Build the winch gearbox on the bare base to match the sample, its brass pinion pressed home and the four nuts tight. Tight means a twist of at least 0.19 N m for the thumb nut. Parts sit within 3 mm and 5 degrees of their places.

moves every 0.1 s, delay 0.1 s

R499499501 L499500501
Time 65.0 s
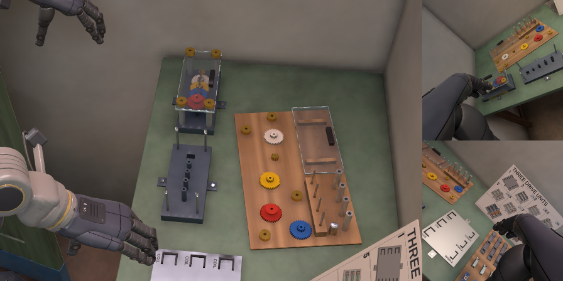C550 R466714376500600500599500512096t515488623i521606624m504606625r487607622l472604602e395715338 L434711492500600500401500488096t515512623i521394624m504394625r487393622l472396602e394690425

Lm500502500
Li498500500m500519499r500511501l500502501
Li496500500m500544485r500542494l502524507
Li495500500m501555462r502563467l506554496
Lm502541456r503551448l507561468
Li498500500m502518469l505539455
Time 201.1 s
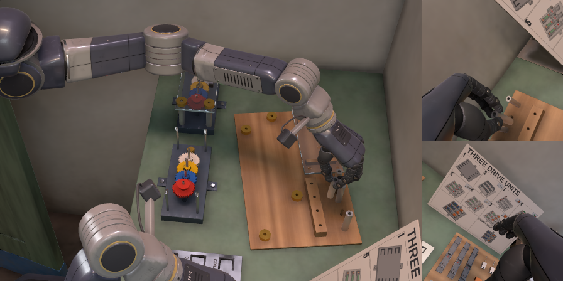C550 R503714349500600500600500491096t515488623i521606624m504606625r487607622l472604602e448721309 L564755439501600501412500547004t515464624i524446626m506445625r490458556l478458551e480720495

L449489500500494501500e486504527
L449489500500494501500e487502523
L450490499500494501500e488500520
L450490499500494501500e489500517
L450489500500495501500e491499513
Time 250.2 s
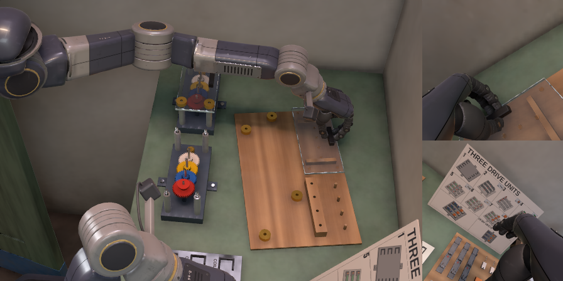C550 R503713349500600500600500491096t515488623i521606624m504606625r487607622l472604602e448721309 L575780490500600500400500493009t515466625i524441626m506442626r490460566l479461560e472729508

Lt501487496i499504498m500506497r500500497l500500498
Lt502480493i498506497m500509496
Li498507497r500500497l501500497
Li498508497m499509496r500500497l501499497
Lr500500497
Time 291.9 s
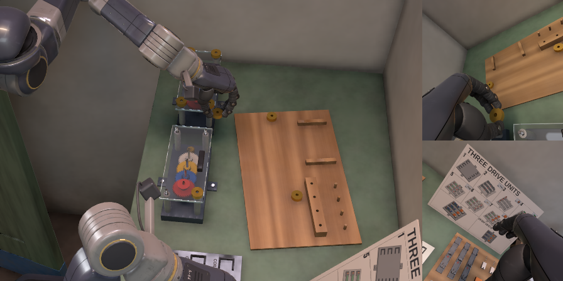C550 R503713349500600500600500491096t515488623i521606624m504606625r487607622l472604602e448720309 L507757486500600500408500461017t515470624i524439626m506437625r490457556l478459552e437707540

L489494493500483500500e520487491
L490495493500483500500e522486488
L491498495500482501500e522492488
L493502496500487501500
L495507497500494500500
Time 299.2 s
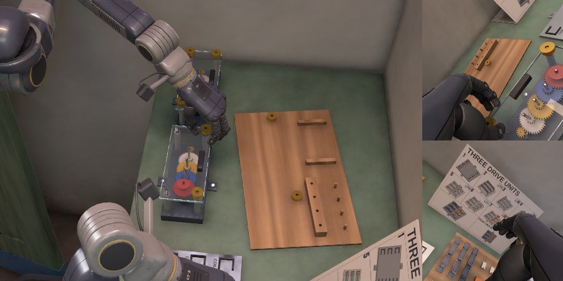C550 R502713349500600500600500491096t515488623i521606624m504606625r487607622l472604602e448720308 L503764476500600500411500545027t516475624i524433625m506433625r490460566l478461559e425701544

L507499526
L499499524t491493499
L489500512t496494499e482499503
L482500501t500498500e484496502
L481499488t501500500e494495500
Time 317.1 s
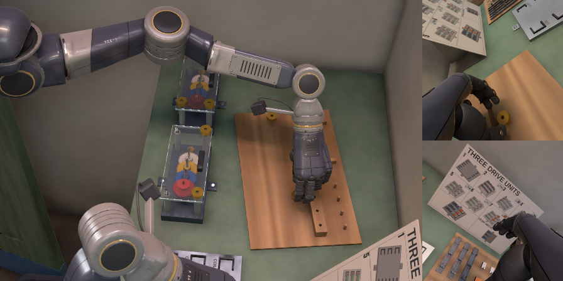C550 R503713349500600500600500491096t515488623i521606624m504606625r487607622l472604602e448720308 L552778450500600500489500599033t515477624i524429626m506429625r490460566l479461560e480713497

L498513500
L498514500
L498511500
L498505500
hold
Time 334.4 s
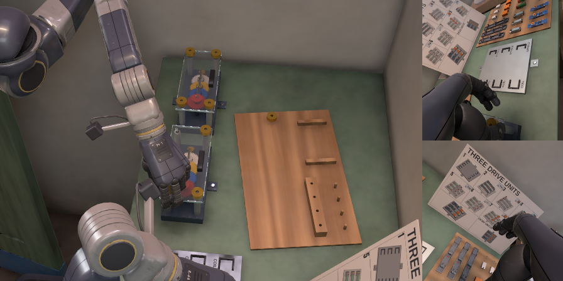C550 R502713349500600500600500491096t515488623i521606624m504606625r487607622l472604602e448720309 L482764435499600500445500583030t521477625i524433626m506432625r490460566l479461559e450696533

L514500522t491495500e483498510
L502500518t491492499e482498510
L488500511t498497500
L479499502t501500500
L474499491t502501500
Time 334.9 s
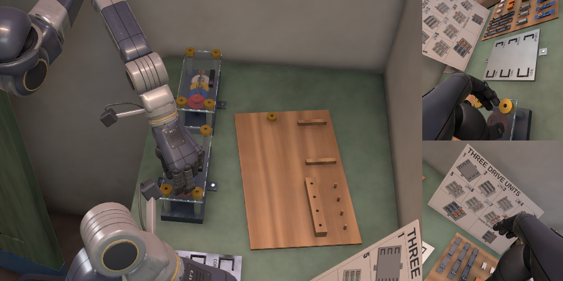C550 R503714349500600500600500491096t515488623i521606624m504606625r487607622l472604602e448720309 L485764443500600500445500583026t513473624i524432626m506432625r490460566l479461559e443696537

L475500483
L484501481i500508499
L497500484i500503499m500507499
L510499489i500500499e517499490
L519500497i500499500m500501500e510498493
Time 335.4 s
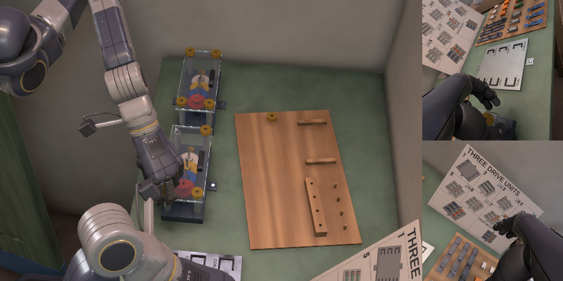C550 R502713349500600500600500491096t515488623i521606624m504606625r487607622l472604602e448720309 L478764436500600500445500583026t515474624i524434625m506432625r490460566l479461559e450695533

L523500508m500499500
L520499517
L514500521t491495499
L501500517t492492499
L488500512t498498500
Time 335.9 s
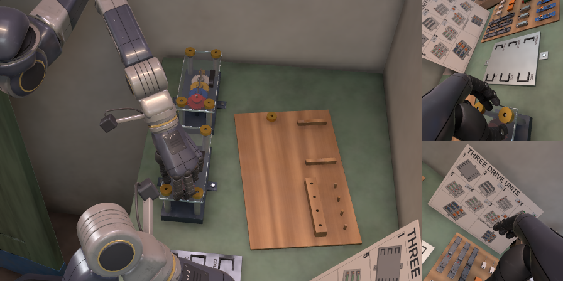C550 R503713349500600500600500491096t515488623i521606624m504606625r487607622l472604602e448720309 L487764442500600500444500583028t515475624i524432625m506432625r490460566l479461559e445696536

L479499502t501500500e490495504
L474499491
L475500483i500506499
L484501481i499508498
L497500484i500503499m501506498
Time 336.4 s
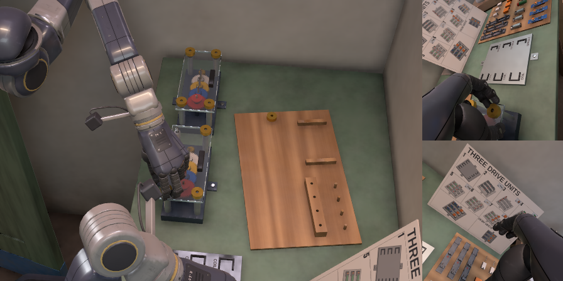C550 R503714349500600500600500491096t515488623i521606624m504606625r487607622l472604602e448720308 L478764440501600500444501583030t515474624i524431626m506427627r490460566l479461559e444695536

L510500489i500499500
L519500498i500499501m500501500e509499494
L523500509
L520499516
L513499520t491495499
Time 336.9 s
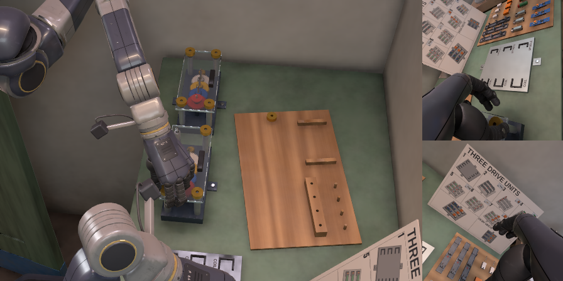C550 R502713349500600500600500491096t515488623i521606624m504606625r487607622l472604602e448720309 L483764436499600500445500583031t523479625i524432626m506432625r490460566l479461559e450695533

L501500517t493492499
L489500512t498498500
L479499502t501500500e490495504
L474499491e501493498
L475500483i501505499e513497492
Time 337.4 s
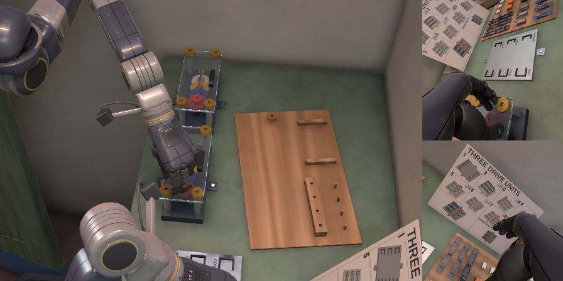C550 R503714349500600500600500491096t515488623i521606624m504606625r487607622l472604602e448720309 L483764443501600500444501583029t514474624i523428626m506433625r490460566l479461559e442695537

L484500481i500508498e520500490
L497500484i500503499e521501489
L509500489i500501500
L518500497i500499500
L523500508
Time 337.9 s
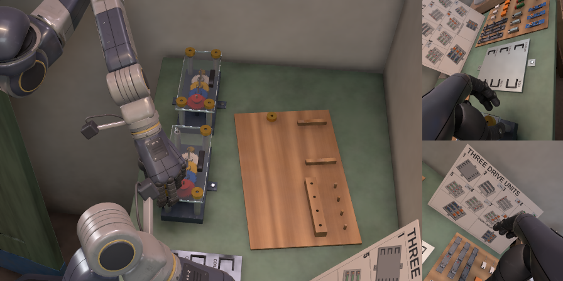C550 R502713349500600500600500491096t515488623i521606624m504606625r487607622l472604602e448720308 L479764435500600500445500583026t515474624i524433625m506432625r490460566l479461559e450695532

L520499517i500499500
L514500521t491495499
L501500517t493492499
L488500512t498498500e483496508
L480499502t501500500
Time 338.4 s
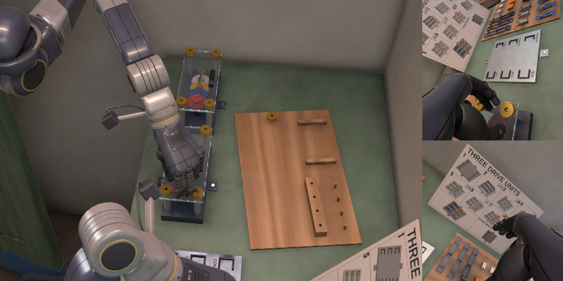C550 R503714349500600500600500491096t515488623i521606624m504606625r487607622l472604602e448720309 L486764442500600500445500583027t514474624i524432625m506432625r490460566l479461559e445696536

L475499491
L475500483
L484500481i500508499
L496500484
L509500488i500501500
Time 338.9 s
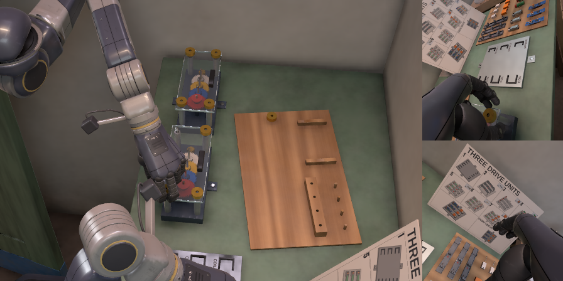C550 R502713349500600500600500491096t515488623i521606624m504606625r487607622l472604602e448720308 L477764437500600500445500583027t515474624i524433625m506431626r490460566l479461559e448695533

L519500497i500499500
L524500509e498498501
L520499517
L513500521t491495499
L501500517t492492499
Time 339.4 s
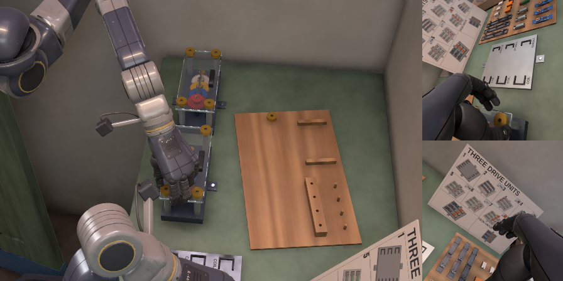C550 R502713349500600500600500491096t515488623i521606624m504606625r487607622l472604602e448720309 L485764439500600500444500583033t520480625i524432625m506432625r490460566l479461559e448695533

L489500512t498498500
L479499502t501500500
L474499491e501495499
L480500487i500506499e510494494
L498500490i500508499
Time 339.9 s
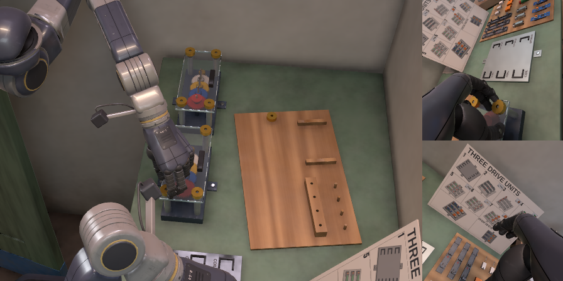C550 R503714349500600500600500491096t515488623i521606624m504606625r487607622l472604602e448720308 L481764442501600500444501583031t515474624i524426626m506430626r490460566l479461559e442695537

L508501495
L506500498i500501500m501504499
L502500500i500499500m500501500
hold
Lm500499500
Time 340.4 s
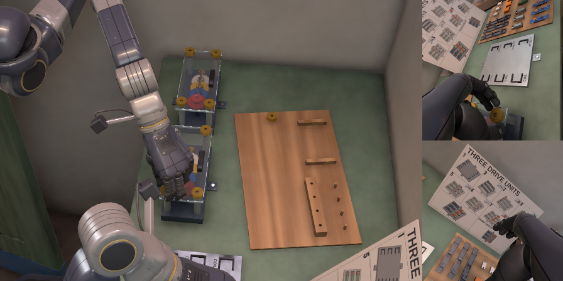C550 R503713349500600500600500491096t515488623i521606624m504606625r487607622l472604602e448720309 L482764439500600500445500583026t515474624i524433625m507433625r490460566l479461559e446694535

L498499495
L496499486
L502499489
L515499503t500498500
L518499514t499495500e491498505
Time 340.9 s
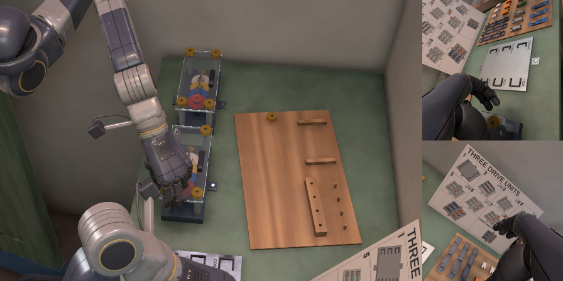C550 R502713349500600500600500491096t515488623i521606624m504606625r487607622l472604602e448720309 L482764436500600500445500583032t516479625i524432625m507432625r490460566l479461559e450695532

L513500519t495491499
L500500517t497491499
L488499512t500498499
L480499503t500501500
L475500492
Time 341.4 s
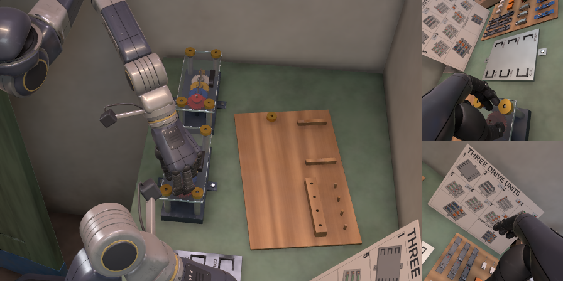C550 R503714349500600500600500491096t515488623i521606624m504606625r487607622l472604602e448720309 L485764443500600500445500583025t514472624i524432625m507432625r490460566l479461559e443695537

L480500487i500506499
L498500490i500510499e514496492
L506500493i500507499m501504499e513498493
Li500501500m500504499
Li500498500m500501500
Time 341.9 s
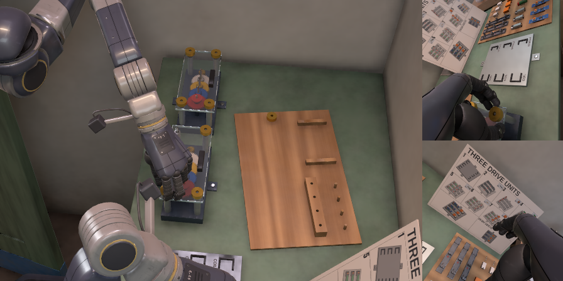C550 R502713349500600500600500491096t515488623i521606624m504606625r487607622l472604602e448720308 L482764439500600500444500583026t514474624i524435625m506432625r490460566l479461559e446693534

L500500500
Lm500499500
hold
Lt501496500i500503500m500504500
Lt501495500i500504500
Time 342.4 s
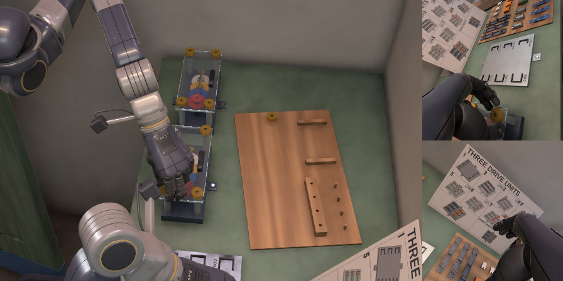C550 R503713349500600500600500491096t515488623i521606624m504606625r487607622l472604602e448720309 L482764439500600500445500583027t514474624i524432625m506432625r490460566l479461559e446694534

Lt500495500i500504500m500505500
Lt500501500i500504500m500505500
Lt500501500i500504500m500501500
Lt501493498i499502499m500503498
Lt502478493i498508497m499509496r500499498l500500498
Lt503467487i498514495m499514493r500500497
L499499500500502500500t502475491i498512496m499511495l501500497
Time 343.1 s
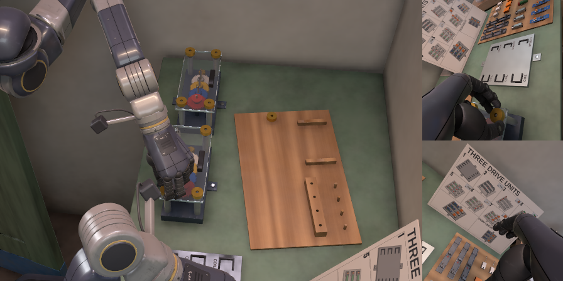C550 R503714349500600500600500491096t515488623i521606624m504606625r487607622l472604602e448720309 L482764439500600500445500583017t515470624i523437625m506438625r490460565l479461559e446694534

L500499500500513500500r500500497
L500499500500524500500m500511495r500500497l501499498e500522504
L500499500500531500500t502475490i498512495m500511495l500500498e505541502
L499499499500537500500t500471488i498515495m500512495r500500497l500500498
L498499499500541500500t499469486i498517494m500513494l500500498
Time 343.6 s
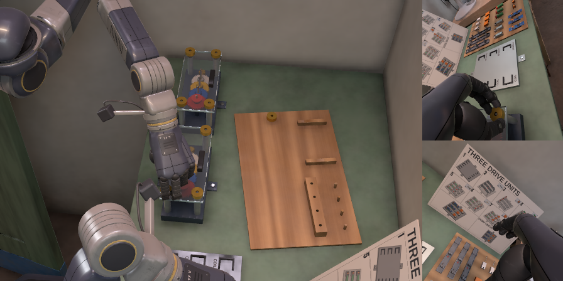C550 R503713349500600500600500491096t515488623i521606624m504606625r487607622l472604602e448720309 L482764439500600501473499596015t518468624i523437625m505439624r491460561l479460555e447703536

L498499499500542500500t498467485i498518493m501514493r499499497l500499498
L498499499500543500500t497468485m501514493l500499498e529514478
L497499499500543500500
L497499500500543500500e530503473
L497499501500543500500t493468485r500499499l500499499
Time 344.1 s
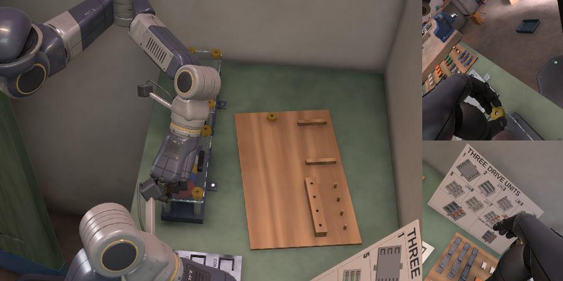C550 R503714349500600500600500491096t515488623i521606624m504606625r487607622l472604602e448720308 L482764439500600500549500587014t522467624i525437625m506440624r490459557l479459552e459715527

L498499501501543500500e529492468
L498499500501542500500t489469485r500498499e528488465
L499499500501542500500t487471486i497515495
L499499501500543500500e521489466
L499499501500543499500t483471486i497515494m500513494e518471466
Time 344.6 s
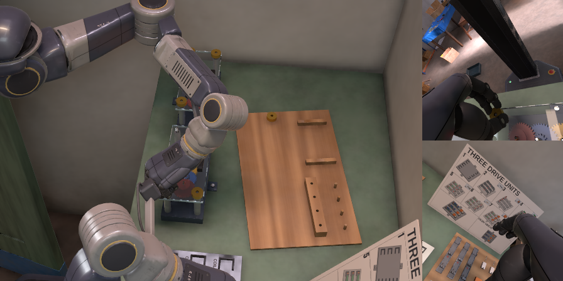C550 R503714349500600500600500491096t515488623i521606624m504606625r487607622l472604602e448720308 L482764439500600500597500526010t527464623i525439624m505440624r490458556l478458551e474712509

L499498501501542499500t493469485i496516494m500515493e515457463
L499498501501536500500t497472487i496516494m501513493e509462469
L500498502500520500500t493486494i498508497m501505497r500501502l501501502
Lt489516506i500496500m501492500r500502507l500501503
L502498502500501499500t487528508i501491501m501487501r500502509l501502507
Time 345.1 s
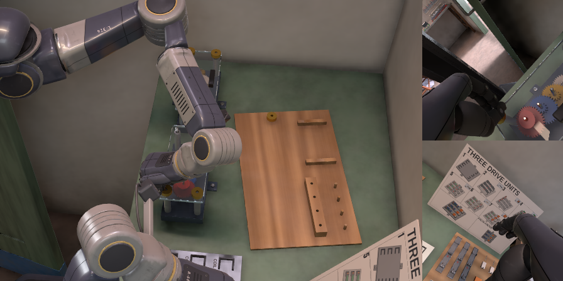C550 R502713349500600500600500491096t515488623i521606624m504606625r487607622l472604602e448720309 L481764439499600500592501462000t532449617i523440624m505443624r490458557l478459552e480697494

Lt486531508i501489501m501486502l500501504
Lt486531506i501493501r500500504
Lt484522502i500498500m500498501l500500502
Lt494503500l501501502
L499500501500498500500t500494499m500501500l500500502
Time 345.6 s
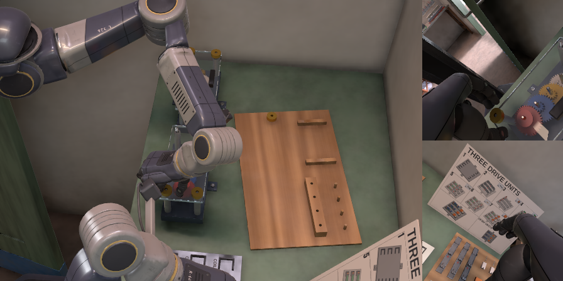C550 R503714349500600500600500491096t515488623i521606624m504606625r487607622l472604602e448720309 L482764439500600500592500461040t514484625i524429625m506429625r490460566l478460557e481697494

L499500501500484500500t503491500l500500501e497499508
L499500501500466499500t503494500
L499500501500456499500e486500533
L499499501499454500500e483498534
L499499501499454500500
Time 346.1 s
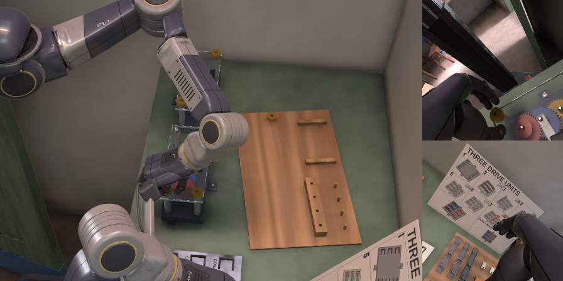C550 R503714349500600500600500491096t515488623i521606624m504606625r487607622l472604602e448720308 L482764439500600501600500504032t515476625i524430625m506430625r490460566l478461559e477697502

L499499501499454500500e476497536
L499499501499454500500
L499500501500455500500e470491533
L499500500500455500500e470497530
L499499500500454499500e469506529
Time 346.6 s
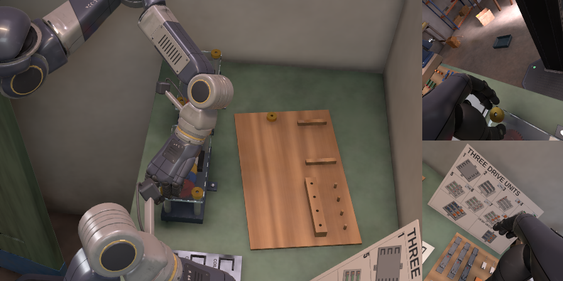C550 R503714349500600500600500491096t515488623i521606624m504606625r487607622l472604602e448720308 L482764439500600501561500580031t515476625i524430625m506430625r490460566l478461559e463694521

L498499500499455499500e469506526
L498499501499458500500t500501500e473502520
L499494501499470500500t500502500i500499500m500499500e482499511
L500487500500487500500e491502507
L506484506500494500500e492509507
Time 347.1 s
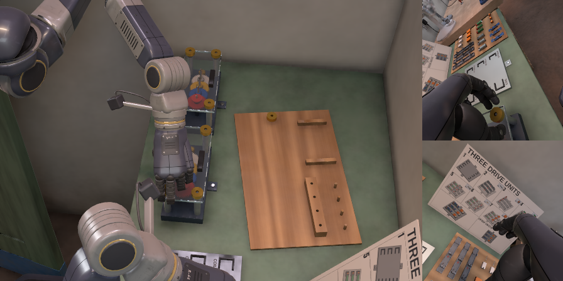C550 R502713349500600500600500491096t515488623i521606624m504606625r487607622l472604602e448720309 L482763440500600500488500599032t515477625i524430625m506430625r490460566l478461559e448695533

L513484516500493500500e487506509
L521489526500489500500e484503509
L528498535500486500500e483501508
L532503539500484500500
L533504540500484500500
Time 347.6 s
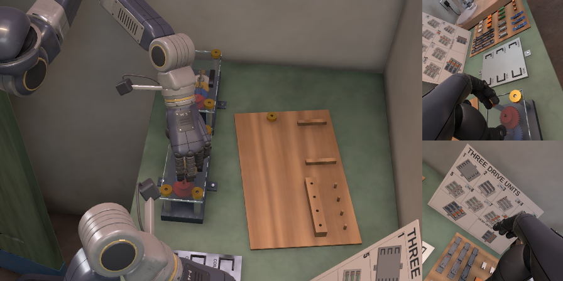C550 R503713349500600500600500491096t515488623i521606624m504606625r487607622l472604602e448720309 L491757450500600500470500595034t515478625i524429625m506429626r490460566l478461559e440697538

L533504539501484500500e490503505
L533504539501483499500e494500502
L533504539500483499500e497500501
L533504540500484500500e499502501
L533504540501484500500e503501499
